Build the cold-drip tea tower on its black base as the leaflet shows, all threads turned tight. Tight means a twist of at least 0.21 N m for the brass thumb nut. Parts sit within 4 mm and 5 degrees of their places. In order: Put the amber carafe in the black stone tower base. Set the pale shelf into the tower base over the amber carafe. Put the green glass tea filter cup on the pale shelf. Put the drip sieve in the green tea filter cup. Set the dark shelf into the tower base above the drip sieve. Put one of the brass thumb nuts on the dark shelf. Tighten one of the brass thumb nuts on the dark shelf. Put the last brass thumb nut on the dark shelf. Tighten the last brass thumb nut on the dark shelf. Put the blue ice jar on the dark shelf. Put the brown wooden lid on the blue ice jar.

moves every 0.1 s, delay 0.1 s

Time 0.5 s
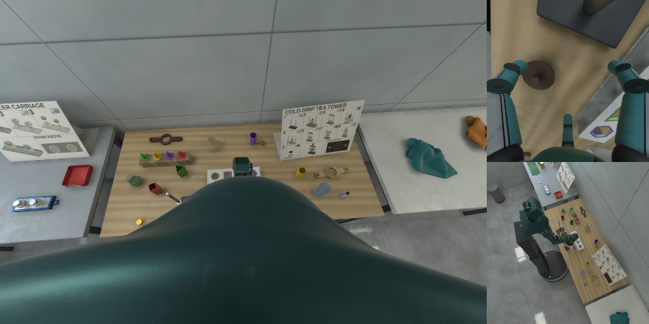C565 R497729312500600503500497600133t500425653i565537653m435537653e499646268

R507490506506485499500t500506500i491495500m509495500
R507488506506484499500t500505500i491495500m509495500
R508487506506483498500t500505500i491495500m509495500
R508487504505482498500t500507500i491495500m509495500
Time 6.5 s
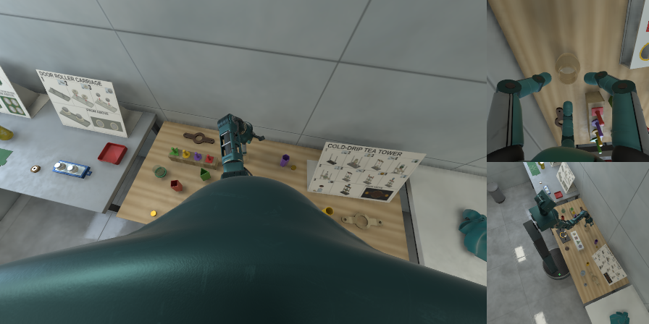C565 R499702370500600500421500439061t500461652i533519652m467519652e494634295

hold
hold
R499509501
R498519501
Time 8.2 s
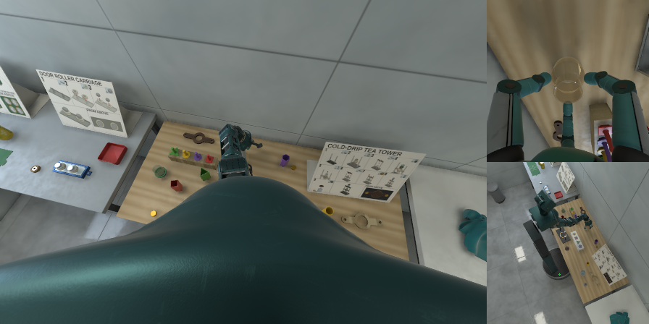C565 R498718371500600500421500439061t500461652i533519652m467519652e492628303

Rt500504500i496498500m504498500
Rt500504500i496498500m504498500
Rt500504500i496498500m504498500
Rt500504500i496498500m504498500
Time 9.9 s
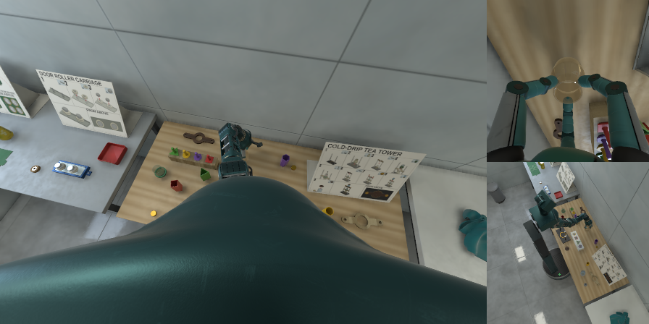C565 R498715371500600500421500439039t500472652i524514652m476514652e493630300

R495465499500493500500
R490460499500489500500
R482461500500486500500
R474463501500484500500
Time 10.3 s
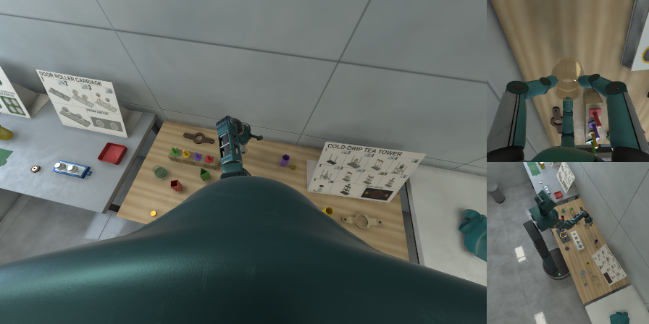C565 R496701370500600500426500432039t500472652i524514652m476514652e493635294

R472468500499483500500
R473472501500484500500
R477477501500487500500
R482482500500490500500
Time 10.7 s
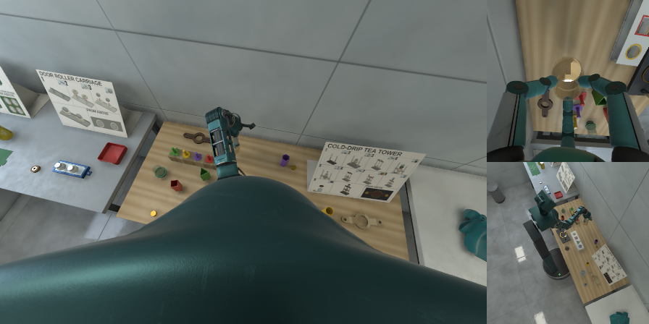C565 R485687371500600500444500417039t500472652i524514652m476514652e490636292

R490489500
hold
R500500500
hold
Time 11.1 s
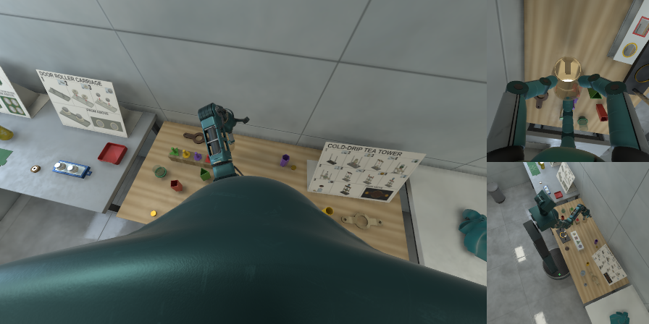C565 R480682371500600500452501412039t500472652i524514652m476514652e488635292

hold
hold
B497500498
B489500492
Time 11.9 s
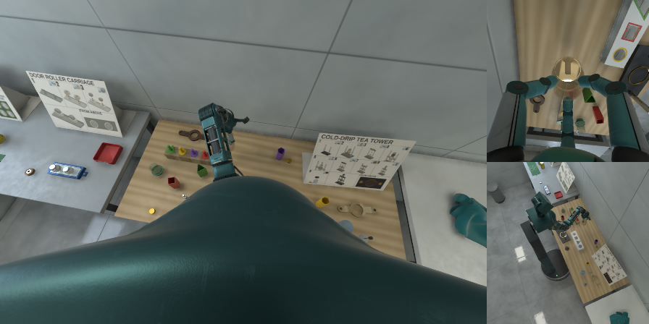C565 R480683370500600500453500412039t500472652i524514652m476514652e488635293

R501498497 B439503454
R500500500500501500500 B434503450
B432503449
B433503451
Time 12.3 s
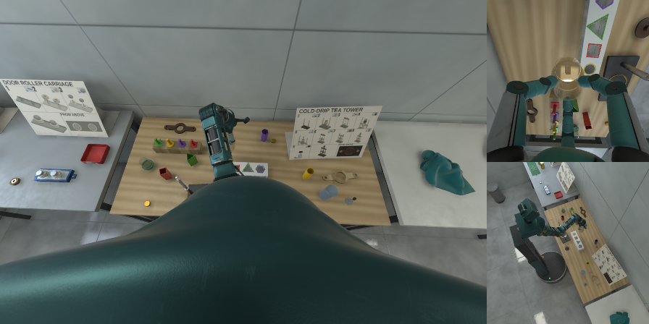C565 R480683371500600500452500412039t500472652i524514652m476514652e487635295

R499499499 B436503451
B442503456
B449502463
B458502470
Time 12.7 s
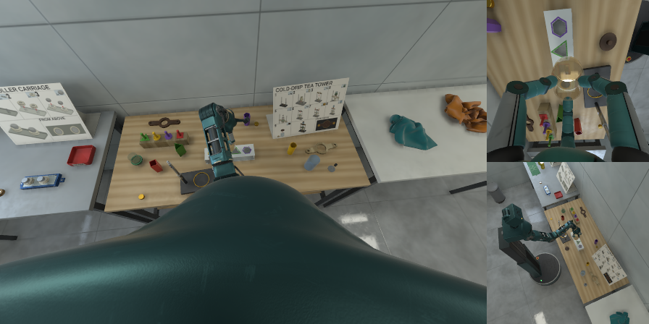C564 R480682371500600500452500412039t500472652i524514652m476514652e487635296

R498501503 B470501478
B482501487
hold
hold
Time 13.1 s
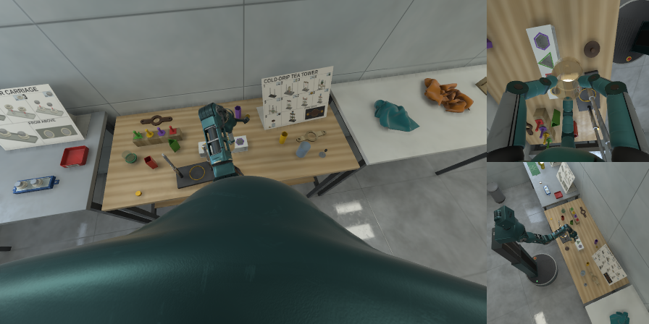C564 R480682372500600500452500412039t500472652i524514652m476514652e488635294

hold
hold
R500499498500499500500
hold
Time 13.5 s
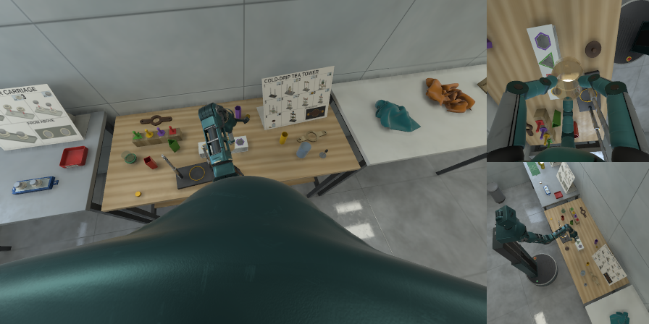C565 R480683371500600500452500412039t500472652i524514652m476514652e488635292

hold
hold
hold
R490494504500496500500 B500500500
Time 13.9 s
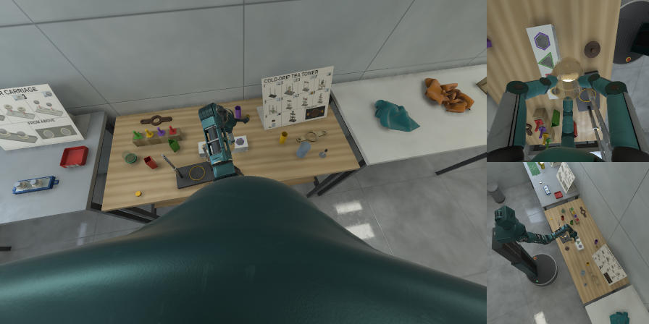C565 R480683371500600500453500412039t500472652i524514652m476514652e488635292

R478488505500491500500
R467482505500488500500
R461479504500486500500
R457477500500484500500
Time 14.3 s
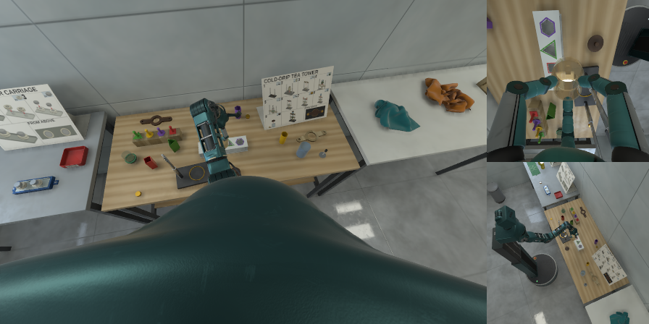C565 R470677373500600500465500406039t500472652i524514652m476514652e485633295

R456477495500482500500
R457477487500482501500
R459478479500482501500i482489491m518488491
R463481469500483500500
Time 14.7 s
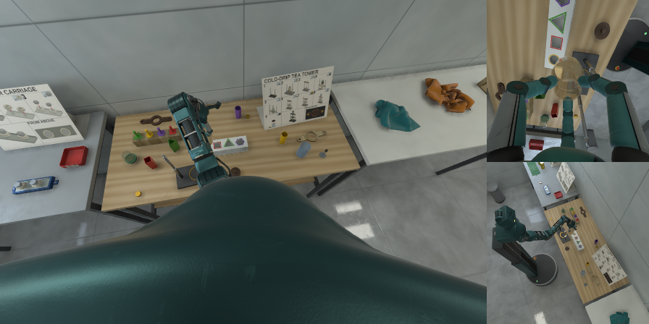C565 R452668369500600500490500401039t500472652i524514652m476514652e478631296

R469484463500483500500i482489491m518488491
R478489461499485500500i482489491m518488491
R485493463499487501500i482489491m518488491
R492497468499490501500t500516493i482489491m518488491
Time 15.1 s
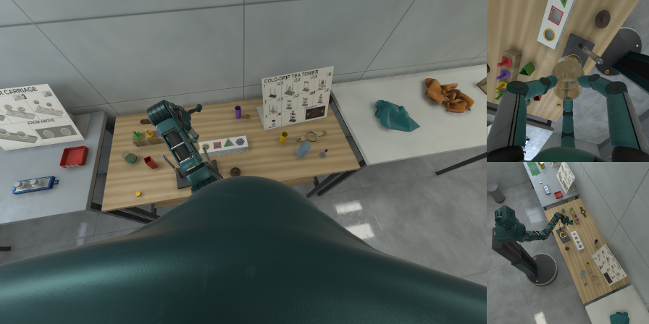C565 R440662354501600500513500401039t500472652i524514652m476514652e475634289

R496499475499493500500i482489491m518488491
R499500486i482489492m518488491
R500500495500499500500t500515494i482489492m518488491
R500500500i482489492m518488491
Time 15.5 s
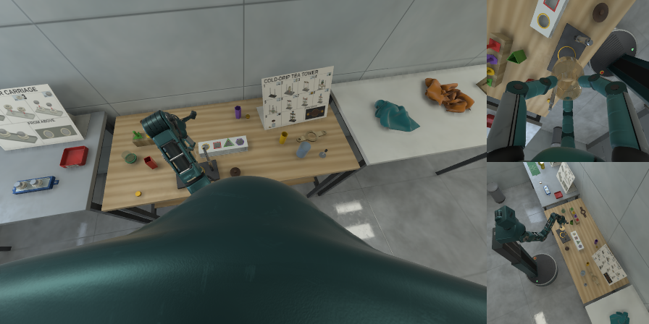C565 R438661346500600500521500402039t500472652i524514652m476514652e475637283

Ri482489491m518488491
Ri482489491m518488491
Ri482489491m518488491
Ri482489491m518488491
Ri482489491m518488491
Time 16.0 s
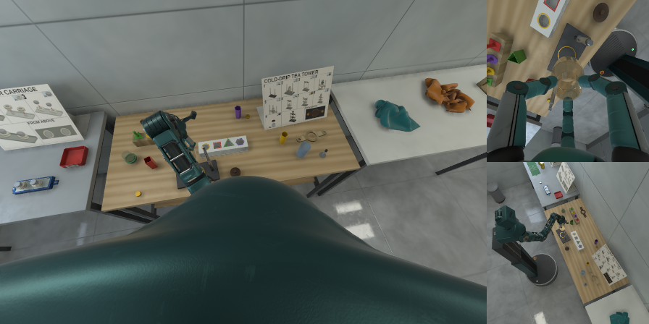C565 R438662346500600500522500402039t500472652i524514652m476514652e476637282

Ri482489492m518488491
Ri482489492m518488491
R499501500i482489491m518488491
R496510499i482489491m518488491
R493521499i482489491m518488491
R495533499i482489491m518488491
R498541499i482489492m518488491
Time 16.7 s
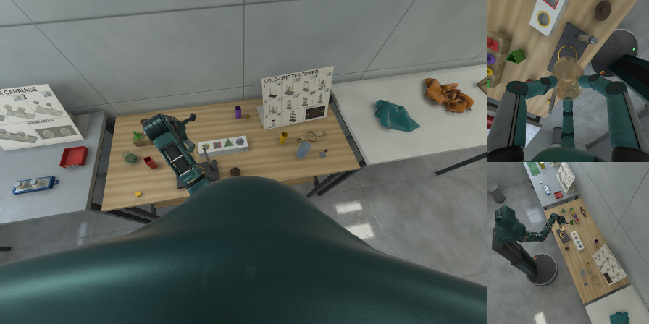C565 R436666345500600500522500402039t500472652i524514652m476514652e476638281

R500547499i482489492m518488491
R500550500m518488491
R500550500i482489491m518488491
R500549499i482489491m518488491
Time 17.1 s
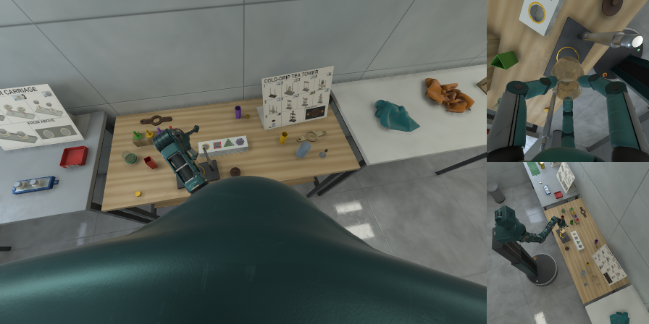C565 R436685345500600500522500402039t500472652i524514652m476514652e479640277

R501543499i482489491m518488491
R500536500i482489491m518488491
R500527500m518488491
R500520500m518488491
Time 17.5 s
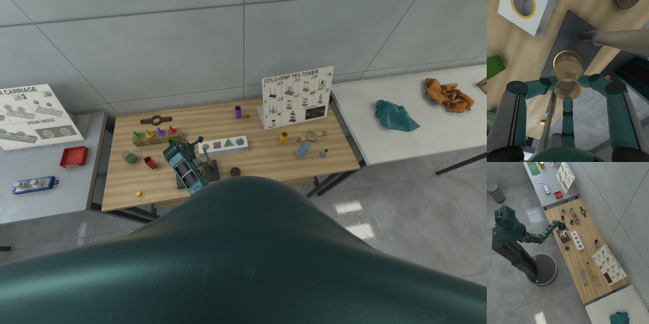C565 R436704345500600500522499402039t500472652i524514652m476514652e480641276

R500515500m518488491
R500511500m518488491
R500506500m518488491
Rm518488491
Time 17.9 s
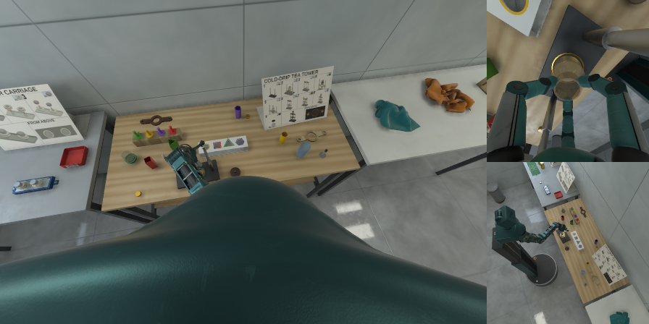C565 R436711345500600500522500402039t500472652i524514652m476514652e479640277

R500500500m518488491
Rm518488491
Rm518488491
Rm518488491
Rt500512496i486491494m514490494
R500500500t500504498i495497498m505497498
Rt500499500i501500500m499500500
Rt500499500
Rt500499500i501501500m499501500
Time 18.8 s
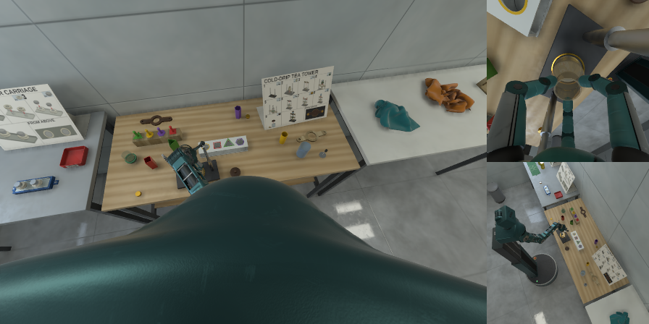C565 R436712345500600500522500402042t500470652i525515652m475514652e479640277

Rt500498500i502501500m498501500
Rt500494500i505503500m494503500
Rt500494500i506503500m494504500
hold
hold
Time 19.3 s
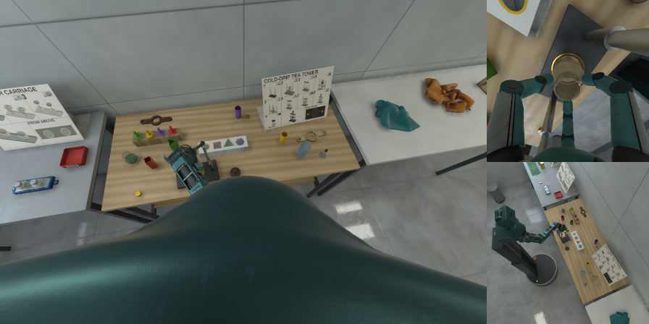C565 R436712345500600500522500402055t500464652i531518652m469518652e479640277

hold
hold
R500493500
R500485500t500496500i503502500m497502500
R501478500t500491500i508504500m492504500
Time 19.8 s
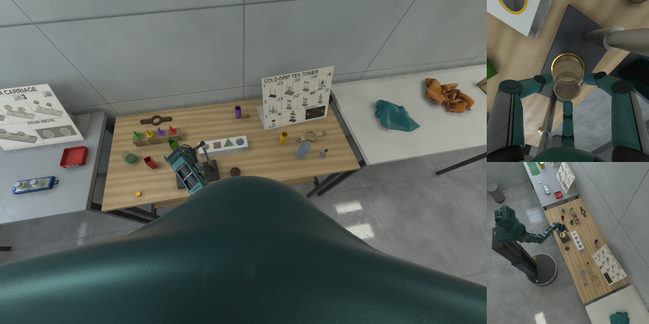C565 R436711345500600500522500402057t500463652i532519652m468519652e479641276

R501472500499499500500t500486500i512507500m488507500
R500465500t500488500i511506500m489506500
R500459499500498500500
R501455498500498500500t500497500
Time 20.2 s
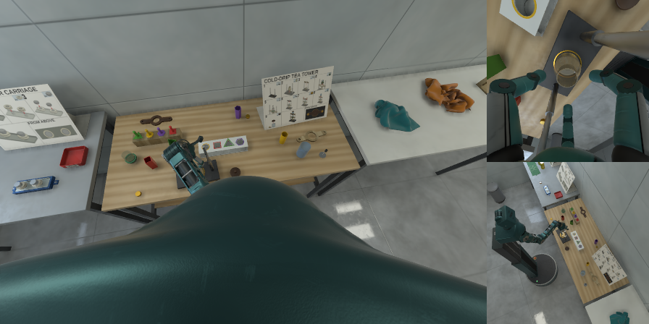C565 R436699345500600500522500403082t500450652i543525652m457525652e480641276

R502452498499497500500
R505450498
R508451498
R511454498
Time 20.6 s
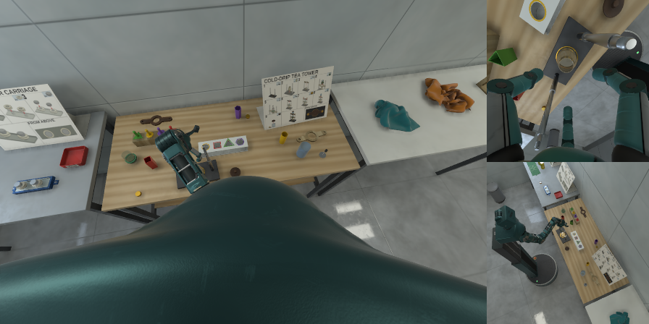C565 R437679344499600500526500403089t500447652i546526652m455526652e480641277

R513458499
R514466500
R513473501500501499500
R508485501
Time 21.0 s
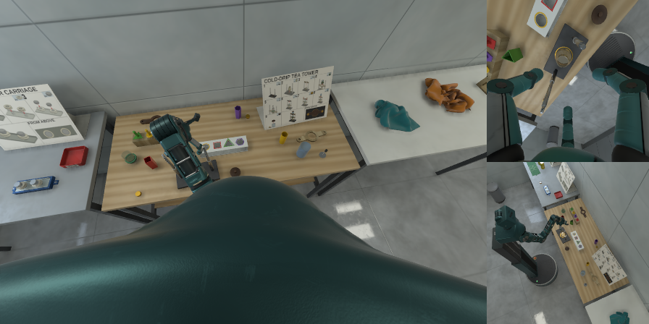C565 R442661344499600500526500403089t500447652i546526652m455526652e479639281

hold
hold
hold
B502500497
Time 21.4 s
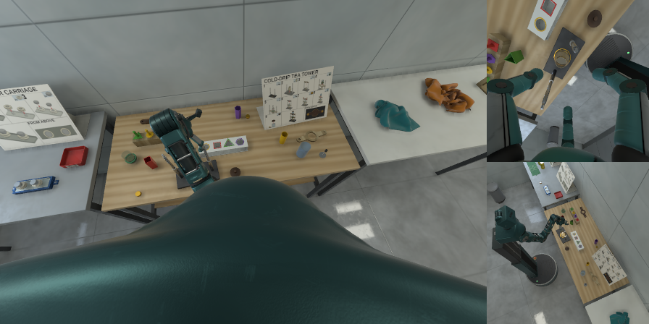C565 R444658344500600500525500403089t500447652i546526652m455526652e478638282

B506500490
B512500478
R501501502 B519499466
B526499455
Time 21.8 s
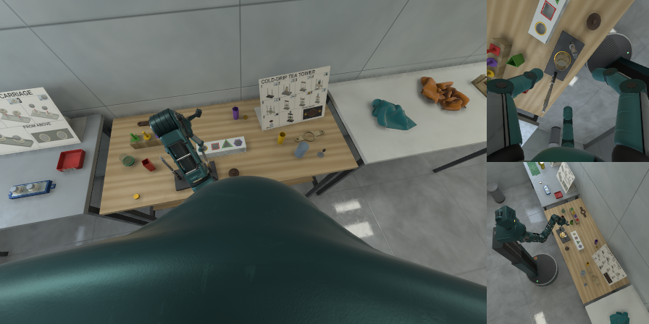C564 R444657344500600500525500403089t500447652i546526652m454526652e478638283

B532498446
R502501503 B537498437
B541497430
B544497426
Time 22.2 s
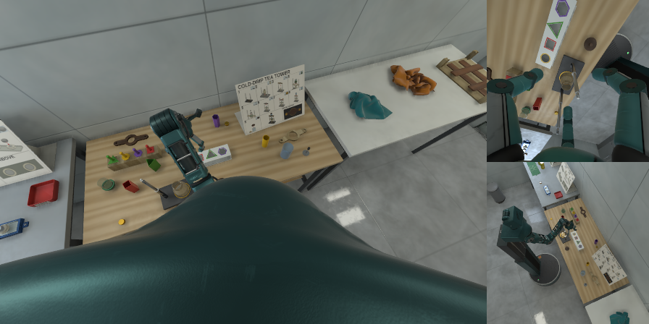C565 R444658344500600500525500403089t500447652i546526652m454526652e479638282

B547497421
B548496420
B548496419
R501500500500501501500 B547496421
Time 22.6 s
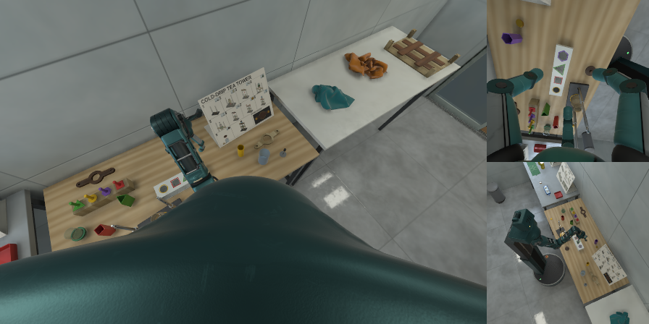C565 R445658344500600500525500403089t500447652i546526652m454526652e479638282

R501499499 B545497425
R502499499500500500500 B542497430
B538497435
R500499499 B534498442
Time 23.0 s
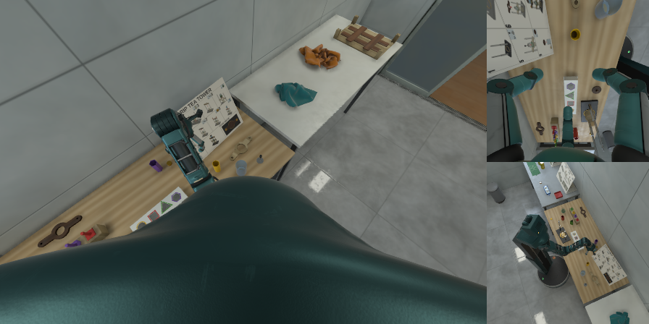C565 R444658344500600500524500403089t500447652i546526652m454526652e479638282

B529498452
B523499463
B516499473
R499499497 B509499485
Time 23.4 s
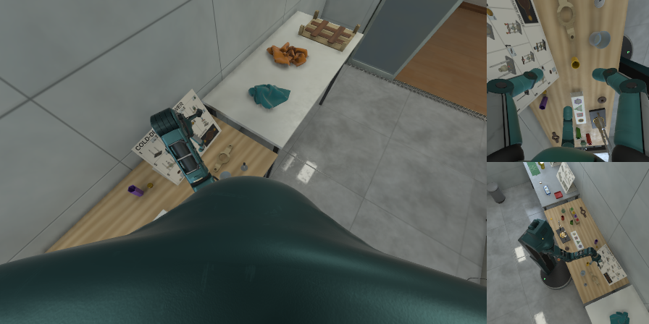C565 R444658344500600499524499403089t500447652i546526652m454526652e478638281

R498499496
hold
hold
hold
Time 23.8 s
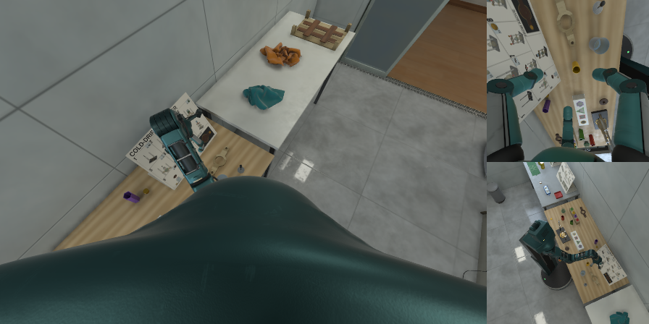C565 R444658344500600500524500403089t500447652i546526652m454526652e478638282

hold
B500500500
R500504500e500504500
R500511499e500511500
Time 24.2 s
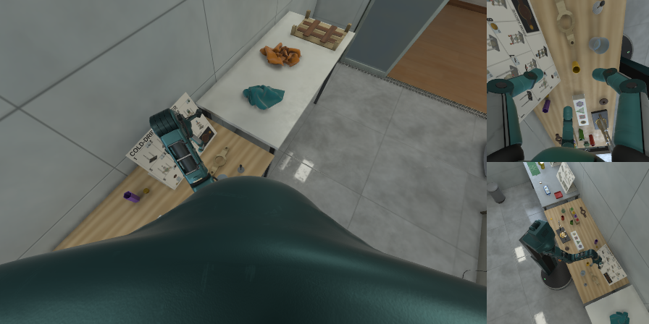C565 R444658344500600500524500403089t500447652i546526652m454526652e478638282

R500519499e500519500
R500524500e501523499
R500527501e501524498
R500525501e501522499
